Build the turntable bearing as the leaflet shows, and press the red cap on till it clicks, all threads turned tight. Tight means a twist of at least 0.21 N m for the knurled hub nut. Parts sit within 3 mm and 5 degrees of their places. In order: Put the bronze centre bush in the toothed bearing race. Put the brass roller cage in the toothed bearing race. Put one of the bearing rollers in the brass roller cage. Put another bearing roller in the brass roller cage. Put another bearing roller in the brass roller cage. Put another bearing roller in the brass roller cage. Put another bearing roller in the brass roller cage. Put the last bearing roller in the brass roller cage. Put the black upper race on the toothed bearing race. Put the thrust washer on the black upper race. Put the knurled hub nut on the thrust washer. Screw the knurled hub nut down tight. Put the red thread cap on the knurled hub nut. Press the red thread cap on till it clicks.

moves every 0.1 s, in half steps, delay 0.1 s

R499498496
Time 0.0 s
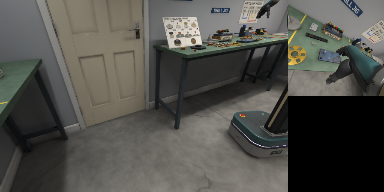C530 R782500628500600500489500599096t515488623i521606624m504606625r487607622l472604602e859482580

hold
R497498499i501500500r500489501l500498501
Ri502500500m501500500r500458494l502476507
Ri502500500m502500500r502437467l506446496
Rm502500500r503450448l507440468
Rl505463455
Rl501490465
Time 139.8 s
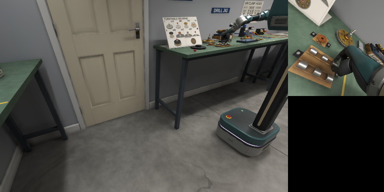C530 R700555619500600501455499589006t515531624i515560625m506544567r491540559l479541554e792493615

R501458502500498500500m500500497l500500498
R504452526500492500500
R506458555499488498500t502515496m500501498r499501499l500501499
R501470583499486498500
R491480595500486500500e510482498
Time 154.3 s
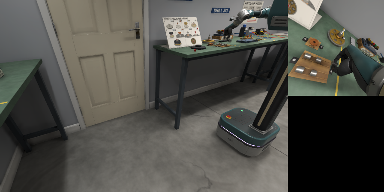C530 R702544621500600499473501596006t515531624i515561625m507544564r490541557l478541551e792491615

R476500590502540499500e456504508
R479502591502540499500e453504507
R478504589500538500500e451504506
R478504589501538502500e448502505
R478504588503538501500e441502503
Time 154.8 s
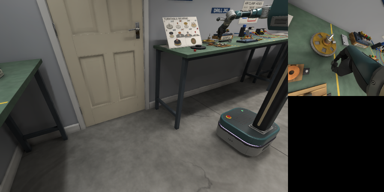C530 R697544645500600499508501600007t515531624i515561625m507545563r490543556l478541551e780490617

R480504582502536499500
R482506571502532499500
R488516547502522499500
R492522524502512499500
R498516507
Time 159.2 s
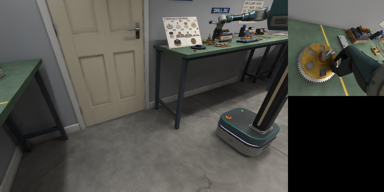C530 R693552664494600502531500595010t516529624i516562625m507545563r490543556l478541551e769496617

Rt500499500
Ri500504500
Ri500503500
hold
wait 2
R498478490500496500500i500500501
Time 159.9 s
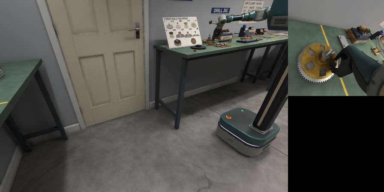C530 R693552664494600502531500595014t516527624i515568625m507545563r490543556l478541551e769496617

R497460480499492498500i500499500
R497456458499482492500t500499500i500499500m500499504r500498502l500499501
R495472436498472488500t499498501i500501500m500498507r500498506l501498505
R492486422497466486500i500502500m500498505r500500505l500499504e513488501
R490494418496464484500t499498500m500498504r500500503l501498504e507486502
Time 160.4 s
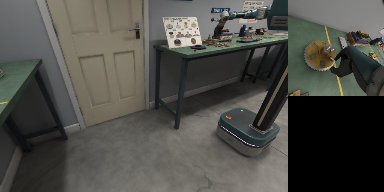C530 R693545655499600500517500599015t515526624i515568625m507543568r490541560l479540554e772493617

R492496417498464484500t500499500m500499503r500500502l500499504
R492498417501464485500m500500502r500500502
R492500417501464485500m500500502r500500502l500501503
R492500416501464485500m500501502r500500502l501500502
R492500416503464484500r500500502l501500501e490490502
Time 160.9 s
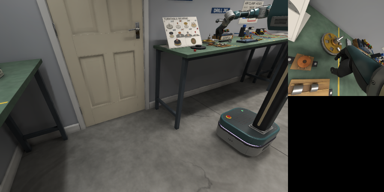C530 R691545634512599502485500599016t515524624i515569625m507542572r490541564l478539559e773490618

R492500417503464486500e485486501
R492502422503466486500m499501501r500499501
R493506432504470488500m499501501r500499501
R495516453503480492500
R498522473501490497500
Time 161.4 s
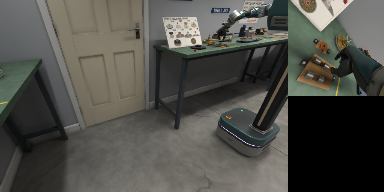C530 R690545616522597511457500590017t515524624i515569625m506543573r490540566l479539560e768488618

R500518489m500500501
hold
R499500498
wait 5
R499502498501500497500
R497506497
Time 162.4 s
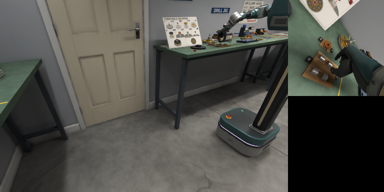C530 R690548614522597511455500589017t515524624i515570625m506543574r490540566l479539560e767490618

R497510497
R497510497
R499510496
R499510496
R499510498
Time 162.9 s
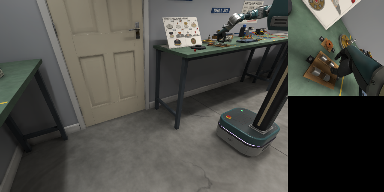C530 R690551614523597512455500589017t515524624i515570625m506543574r490540566l479539560e766491617

R499510498
R499510498
R499510496
R499510496
R499510496
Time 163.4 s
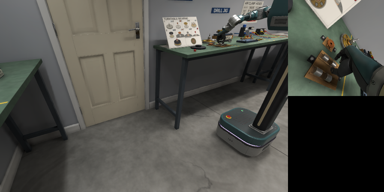C530 R690554614523597512455500589017t515524624i515570625m506543574r490540566l479539560e766493617

R499510498
R499508498
R499510498
R499510498
R499500498
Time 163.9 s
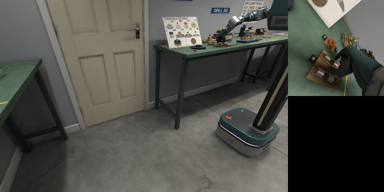C530 R690556614523597512455500589017t514524624i515570625m506543574r490540566l479539560e766494617

hold
hold
hold
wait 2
R501496497502500499500
R500494496t501503500i500498500
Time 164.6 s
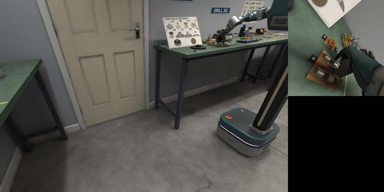C530 R690556614523597512455500589017t515524624i515570625m506543574r490540566l479539560e766495617

Rt500505500i500495500
Rt500505500
R499498498t500505500i500495500
Rt500504500i500495500
Rt500501500i500498500
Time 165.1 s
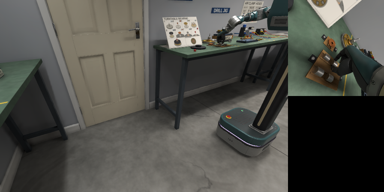C530 R690555614524596512455500589008t515530625i515564626m506543574r490540566l479539560e766494617

Rt500506498i501493498m500500499r500500499l500500499
Rt501512496i502488496m500500497r500500497l500500497
Rt501516495i502485495l501500497
Ri502486495m500500497r500500497
Rm500500497r500500497l501501497
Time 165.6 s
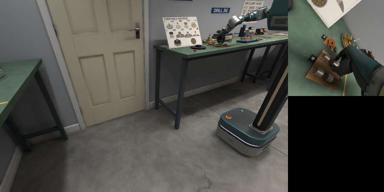C530 R690555614524596512455500589005t515532624i515562625m506543572r490540563l479539557e766494617

Rm500500497
Rm500500497r500500497l500500498
R499496498m500500497r500500497l500500498
R499478498
R497458503m500500497r500501498l500501498
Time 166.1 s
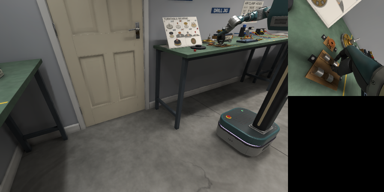C530 R690555614524596512455500589005t515532624i515561625m506544567r491540559l479540553e766494617

R487446528501496502500
R477450553500490500500m500500497l500501499
R470464578500488500500m500501498r499501499l500501499e510472503
R466480590500486500500e503478501
R463492595500484500500e498488501
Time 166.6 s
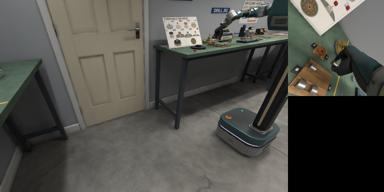C530 R685544626523596513449500586006t515532624i515561625m506544563r490541557l478541551e768488618

R463500595500482500500r500502499e494496500
R463504593501484502500
R463504593501484502500
R465506584501486502500
R471510571501488502500
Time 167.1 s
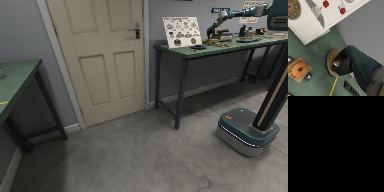C530 R676544651521597516437501578006t515532624i515561625m506545563r490543556l478541551e765487618

R480518544503492501500
R491524521
R497518503
R499506498500498500500
hold
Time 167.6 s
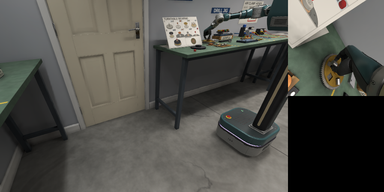C530 R672548660519597517434500575006t515532624i515561625m506545563r490543556l478541551e761490617

hold
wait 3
R499502498503500497500
R497506497510500492500e482494498
R495510498509500490500
R496510495
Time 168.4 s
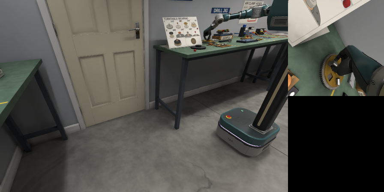C530 R672549660522595521433499574006t515532624i515561625m506545563r490543556l478541551e760490617

R499510498
R501510497
R499510498
R499510496502500499500
R499498498500500500500
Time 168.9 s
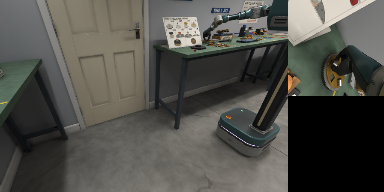C530 R672552660524595522433500574006t515532624i516561625m506545563r490543556l478541551e758490617

R501496497500500500500
Rt503515495l500501500
hold
hold
hold
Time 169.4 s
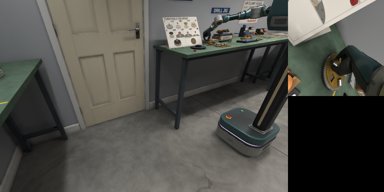C530 R672552660524595522433500574006t516533624i515562625m506545563r490543556l478542551e758490617

R496498495
R495498493
R493498492
hold
R495500493
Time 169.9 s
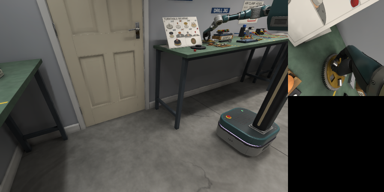C530 R671552659524595522433500575005t515533624i515562625m506545563r490543556l478542551e758490617

R496502495
R496502495499500498500
hold
hold
hold
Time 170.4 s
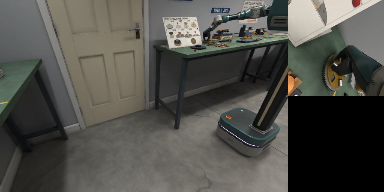C530 R671552659525594522434500575005t515533624i515562625m506545563r490543556l478542551e757491616

Rt501507498i501493498
Rt500499500i500499500
Ri500501500
Rt500499500i500502500
Rt500499500i500502500
Rt500498500i500503500
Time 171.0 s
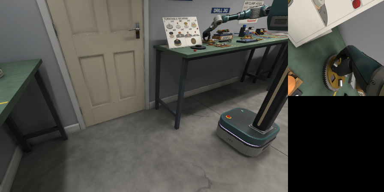C530 R671552659525594522433500575009t515530624i515564625m506545563r490543556l478542551e757491616

Rt501497500i500504500
hold
Rt500499500i500503500
hold
hold
hold
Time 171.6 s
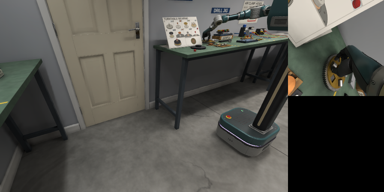C530 R671552659525595521433500575014t515527624i515568625m506545563r490543556l478542551e757491616

R505478490501502502500
R510460475501504502500i500499500
R522458445501508502500t500499500m500499504r500499502l500499501
R534474414498510501500t500497500i500501500m500499507r500500504l501498505e532484505
R544486396499514503500m500499507r500499504l500499503e534488504
R546494391497514503500m500500505r500497504l501498505
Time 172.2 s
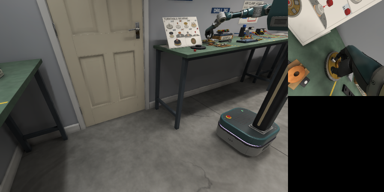C530 R675545649524595520437499578014t515527624i515568625m506544567r490543558l478541553e762487617

R546500389497514503500m500500504r500497504l500499504
R546500391496516501500r500498504
R546502389498516501500m500500502r500500502l500500502e506510500
R544502389496514501500r500500502e500506500
R542504396496514501500l501500501
